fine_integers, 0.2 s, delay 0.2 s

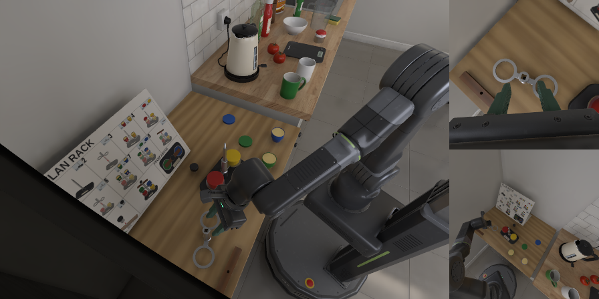R 273 523 102, 17 41 -90, 93 -37 0, 44. Camera 76 671 757, 45 -42 -78, -67 -74 2
27290,52317,10182,-23508,-15866,-5529,4447

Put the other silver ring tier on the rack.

27942,53760,6833,-23518,-15871,-5519,4447
